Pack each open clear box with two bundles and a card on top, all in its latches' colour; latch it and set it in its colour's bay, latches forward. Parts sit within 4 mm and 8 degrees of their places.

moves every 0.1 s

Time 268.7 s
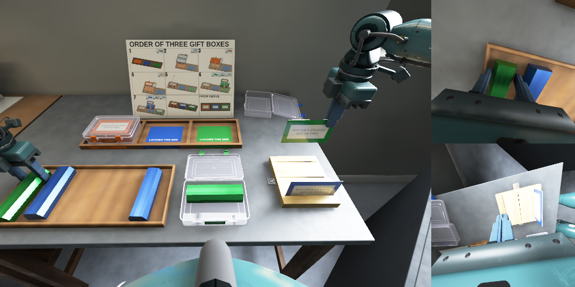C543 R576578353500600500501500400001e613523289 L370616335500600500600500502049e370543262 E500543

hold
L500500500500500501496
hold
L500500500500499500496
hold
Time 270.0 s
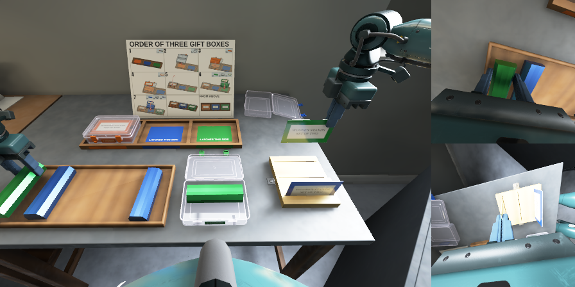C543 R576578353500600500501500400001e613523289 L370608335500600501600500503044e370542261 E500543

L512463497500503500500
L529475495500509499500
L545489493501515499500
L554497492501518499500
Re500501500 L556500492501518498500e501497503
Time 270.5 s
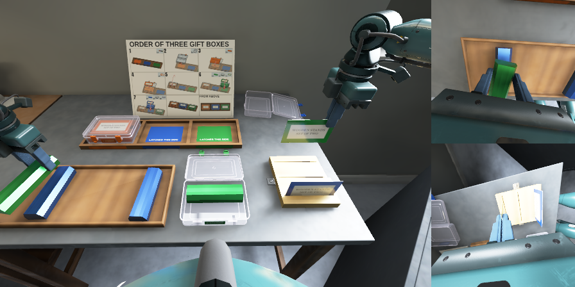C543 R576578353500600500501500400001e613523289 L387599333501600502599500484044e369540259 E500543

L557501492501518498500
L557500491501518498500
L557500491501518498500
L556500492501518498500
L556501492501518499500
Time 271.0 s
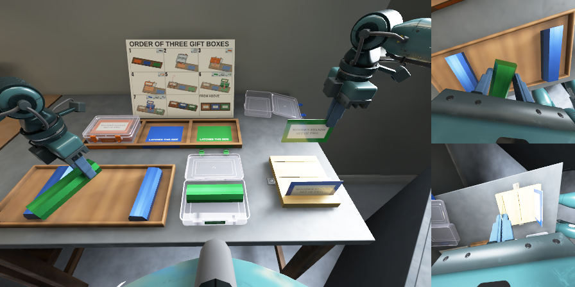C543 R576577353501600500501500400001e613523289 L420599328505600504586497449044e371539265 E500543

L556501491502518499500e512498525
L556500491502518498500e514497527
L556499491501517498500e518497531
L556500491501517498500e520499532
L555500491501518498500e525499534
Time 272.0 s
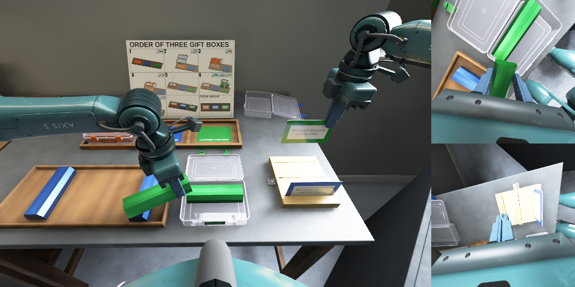C543 R576578353501600500501500400001e613524289 L480600318513599503537498407044e398539299 E500543

L556500491502518498500e545499527
L556500491502518498500e548501524
L555499491502517498500e548501520
L547499492501515499500
L537500493501512499500
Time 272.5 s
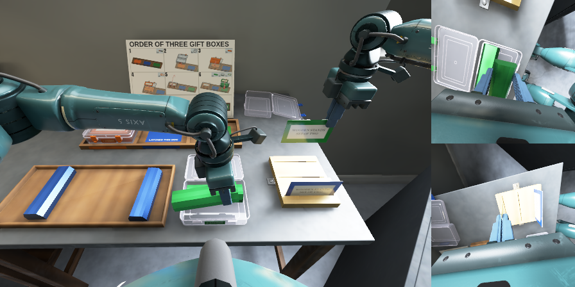C543 R576578353500600500501500400001e613523289 L508599314515599501507500400044e422539311 E500543

L521500496501507499500
hold
hold
hold
hold
hold
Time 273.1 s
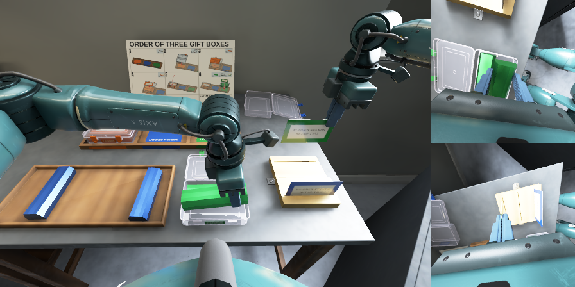C543 R576578353500600500501500400001e613523289 L511599313516599501503501400044e427539312 E500543

L500509498499500500500
L500518497
L499523498
L499521499
L500518499
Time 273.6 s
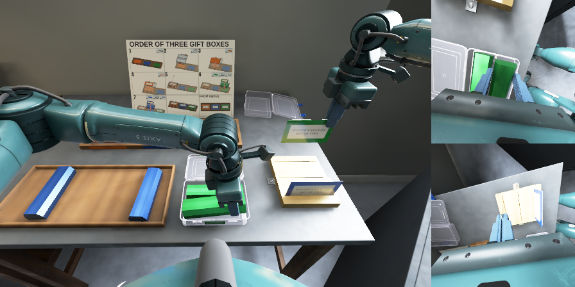C543 R576578353500600500501500400001e613523289 L511609312517599500503500400044e427544312 E500543

L500514500500500500510
L500508500500500500506
hold
hold
hold
hold
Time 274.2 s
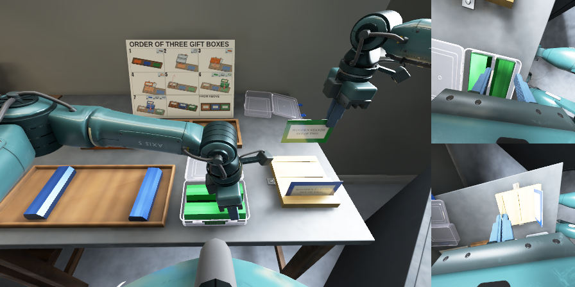C543 R576578353500600500501500400001e613523289 L511612312517599500503500400050e427546312 E500543

L500485501
L501471501501500501540
L502470504507500501540
L503479506513499502540
L503484508516499503534
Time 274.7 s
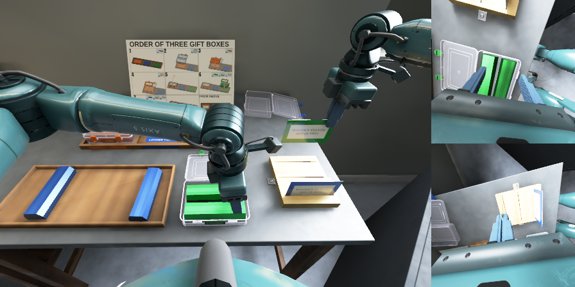C543 R576578353500600500501500400001e613523289 L512600314514598513503513401076e429539312 E500543

L504486508517499503500
L504486509518499503500
R497500500499500500500 L504486509518498503500
R485502497495500500500 L503486509517498503500
R470504494490500500500 L503485508517499503500
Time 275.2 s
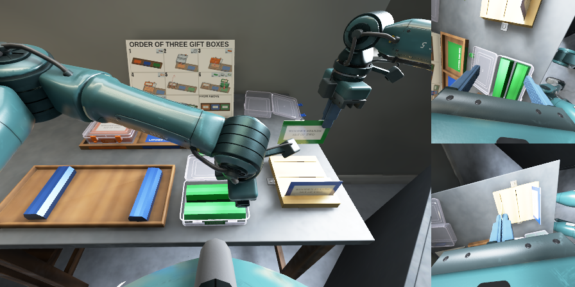C543 R571578352500600495501495400001e611523290 L514592319509589544504544410096e436530313 E500543

R457506492485500500500 L504485508517499503500e519481498
R451506490483500500500 L504485509517499503500
R449506489482500500500e457502529 L504484509518499503500
R449505489483500500500 L503484508518499503500
R450501486483500500500 L504484507517498503500
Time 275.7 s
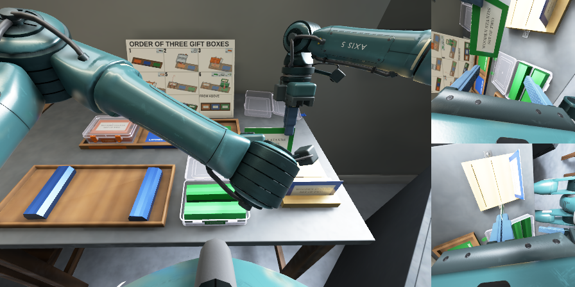C543 R548581347501594467501467406001e591524305 L516584324504572569502569427096e447521311 E500543

R454496482483500500500 L504484507517498503500
R463491480485501500500 L503486506515499503500
R474490481488501500500 L502490505511499502500
R486493489 L502494503506500501500
R495497496498500501500 L501498501502500501500
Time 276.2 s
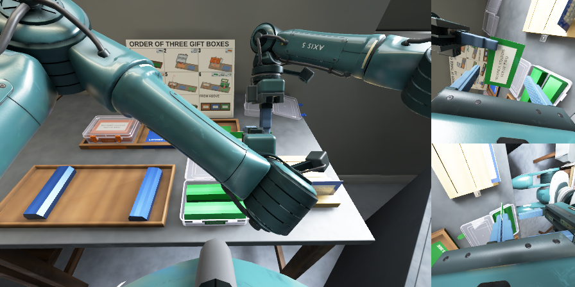C543 R531577339501584446500446416001e577527311 L517578327500555584500584445096e455517309 E500543

hold
hold
L499507512500500500497
L498513524
L498514525500500500497
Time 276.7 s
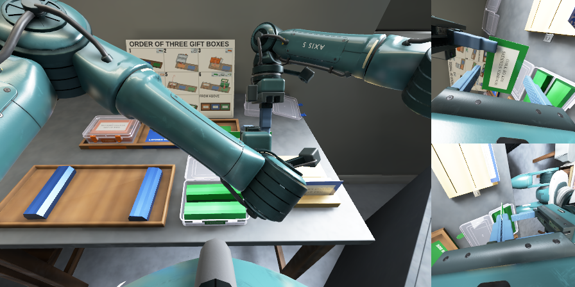C543 R531577338500584445500445416001e577527310 L517581333499555584500584445091e454518310 E500543

L499510519500500500497
R501500500 L500506510500500500497
hold
L500500500
L500500500500501500497
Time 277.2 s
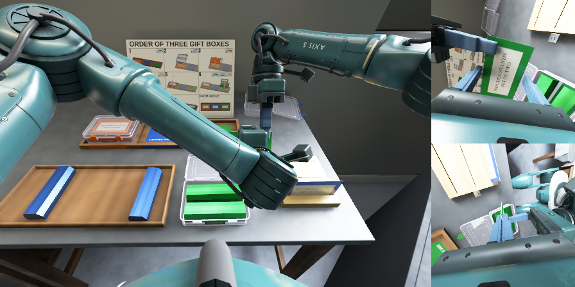C543 R531577339500584445500445416001e578527311 L517584337499555584500584445088e453520311 E500543

hold
L500500500500500500497
hold
L500500500500500500497
hold
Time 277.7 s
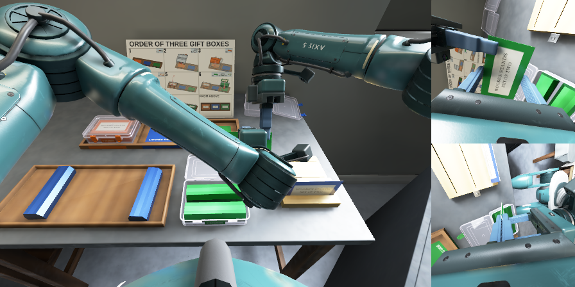C543 R531577339500584445500445416001e578527311 L517584337500554584500584446080e453520311 E500543

L500500500500500500497
hold
L500500500500500500497
L500500500500500500497
hold
L500500500500500500497
hold
R500500500500500500529
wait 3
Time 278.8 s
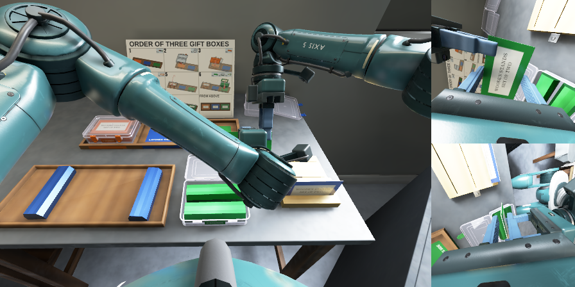C543 R531577339500584445500445416023e578527311 L517584337500554584500584446080e453520311 E500543

hold
hold
R502498501
R512490508e499488498
R521483514500499500500e497480496 L500501499499500500500
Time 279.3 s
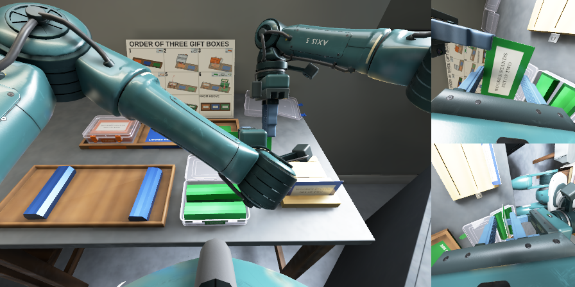C543 R533575340500584445500445416029e577525310 L517584337500555584500584445080e453520311 E500543

R518487514502493502500e494483498 L498504496495500500500
R509496511504486504500e494491499 L495508494489500500500
R503502509505483505500 L492510492485500500500
R502504508505483505500 L491512490483500500500
R501505508505482505500 L492512489482500499500
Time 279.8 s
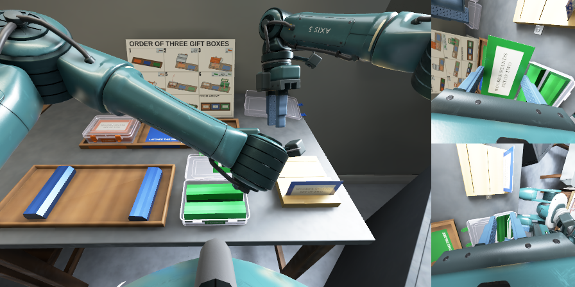C543 R538573346507588453526453416029e575520310 L513588332499573569500569427080e446521312 E500543

R499505509505482505500 L491513489482499499500
R499506509505482505500 L491512490482499500500
R499506508505482505500 L492512489482500500500
R500505508506482505500 L492512489482500499500
R499505508506482506500 L491512489481500499500
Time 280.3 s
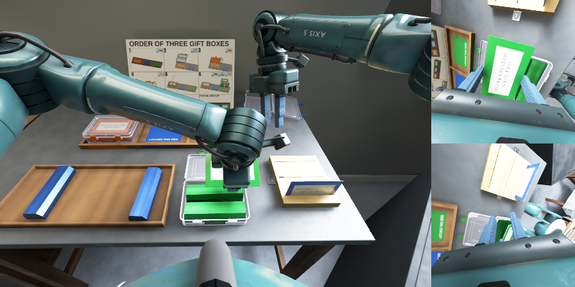C543 R538576350512592464555463425029e575521310 L509594327500590544501544410080e437526312 E500543

R499505509505483506500 L491511489482500500500
R499506509505483505500 L491510488482500500500
R499505509505482505500 L491511488482500499500
R498505509505482505500 L492510489482500499500
R499505509505483506500 L493509491485499500500e494509500
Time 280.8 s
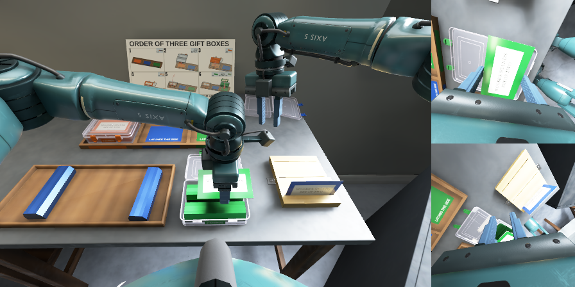C543 R537579356512597478582478447029e577522310 L504601320501600508502508400080e430533312 E500543

R499505508505484505500 L494507492488500500500e496507500
R499503505503489503500 L496504495493500500500e497503499
Re500501499
R500500500
hold
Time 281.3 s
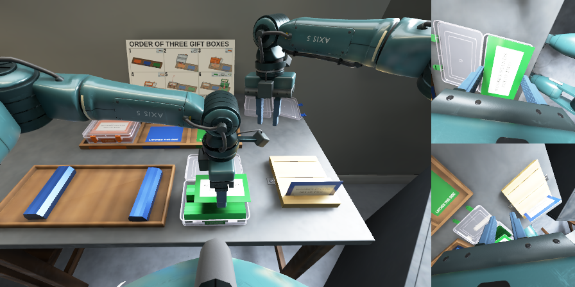C543 R537580357511598483589483457029e578522309 L503602319500600500502500400080e429534312 E500543

hold
hold
R499502503502493502500 L495507500499500500500
R498504507504486505500 L489514499497500501500
R498506509505482506500 L489516499497500501500
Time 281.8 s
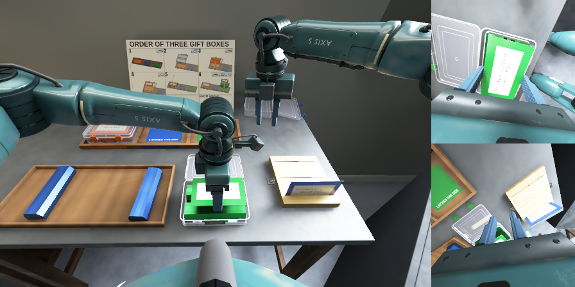C543 R536581359508599488594488469029e579522309 L500606318500600497502497400080e427536312 E500543

R498505509505482505500 L493514500498500500500
R498505508505482505500 L496513500
R498504508505483506500 L498512500500500500506
R498504507505485505500 L500507500
R498503506504488504500
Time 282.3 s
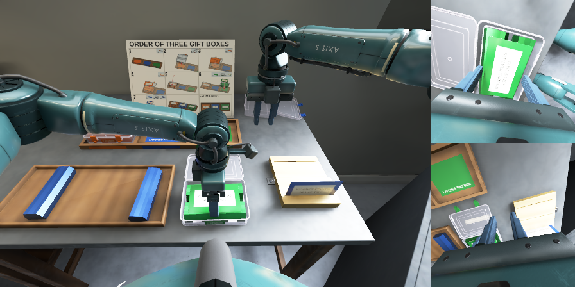C543 R535584363501600499600499499029e583525308 L498612318500600496502496400086e426540312 E500543

R499502503502493502500
hold
hold
hold
R490508499 L499485500
R479517499 L495472501
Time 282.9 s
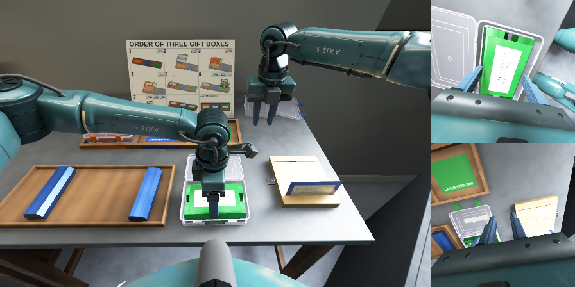C543 R534585364500600500600500503029e583526309 L498609318500600496502496400086e425539312 E500543

R469524499 L481471505501500497500
R465527499 L466480507501500494460
R464528498 L457487509501500492460
R466528498 L454492510501500492460
R471524499 L453494510501500492460
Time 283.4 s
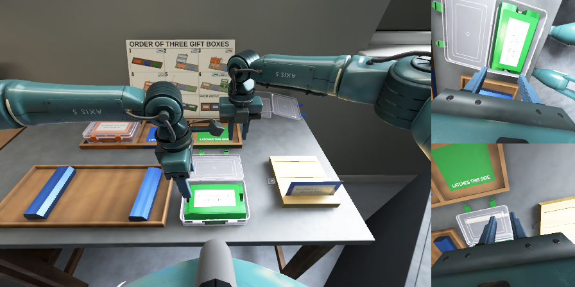C543 R516599363501600499600499503029e570533313 L481599322510599498502498400063e403535303 E500543

R478517499e480507503 L453494509501500493460
R488509499 L453494509502500493460
L455494510502500493460
L461495508501500494464
L469496506501500495500
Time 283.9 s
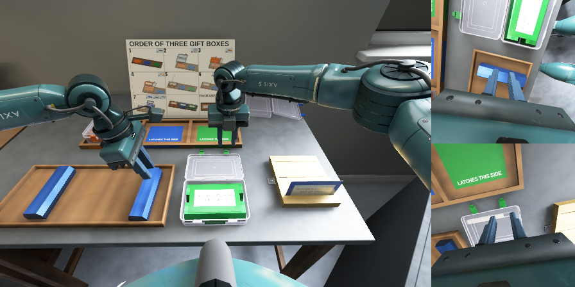C543 R510604363500600500600500503029e564535314 L457596326524597500502500400018e382538284 E500543

L484498504
R500500500 L495499502
hold
L500500500
R500502501500500500497
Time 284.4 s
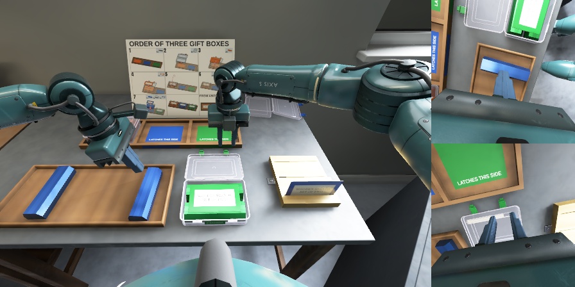C543 R510604363500600500600500503029e564535314 L453595327526597501502500400000e380538281 E500543

R500511506
R501521511500501500497
R501526511
R500524508501501500500
R500521504
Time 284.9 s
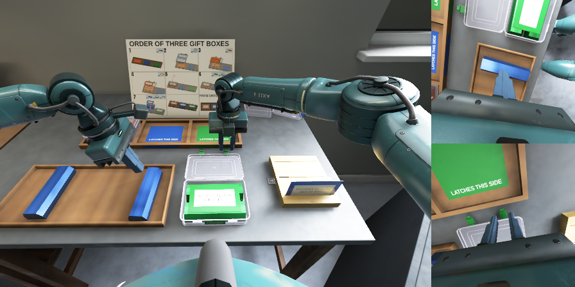C543 R510612367500600499600500502024e560542314 L453595327526597501502500400000e380538281 E500543

R500518501
R500511500
R500504500
hold
R500499500500500501497
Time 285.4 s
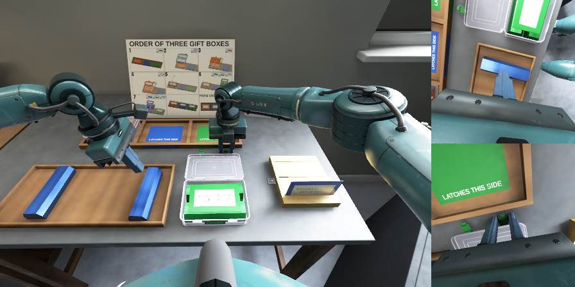C543 R510619367500600500600500501024e559545314 L453595327526597501502500400000e380538281 E500543

R500499500500500500496
R500500500500500500500
R500500500500500500497
hold
hold
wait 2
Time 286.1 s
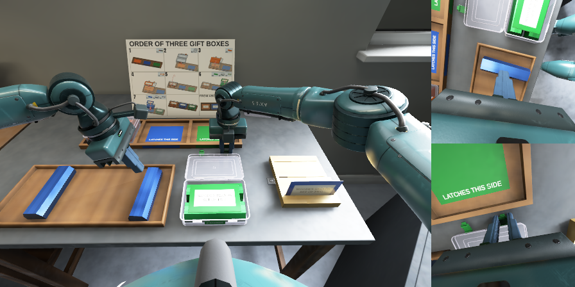C543 R510619367500600500600500501018e559545314 L453595327526597501502500400000e380538281 E500543

R500484502
R500468503
R500462500503500500500
R500465496505500500500
R500468493507500500500
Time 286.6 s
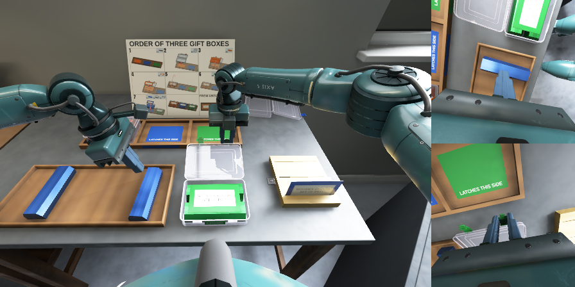C543 R510606368500600503600500501018e563536314 L453595327526597501502500400000e380538281 E500543

R500470491508500500500
R500473488508500500500
R500474485508500500500
R500477483508500500500e516477493
R500478481508500500500
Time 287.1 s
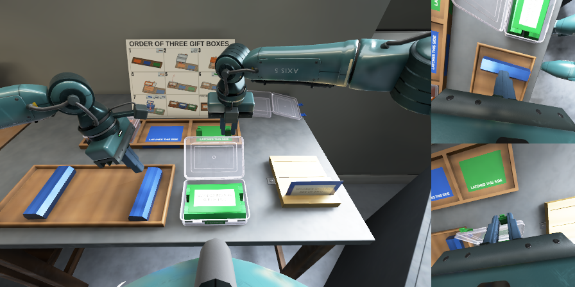C543 R510590360500598520600500501018e573524311 L453595327526597501502500400000e380538281 E500543

R501480479507500500500
R501483478507500500500
R501485477507500500500
R500487475507500500500
R500489475507500500500
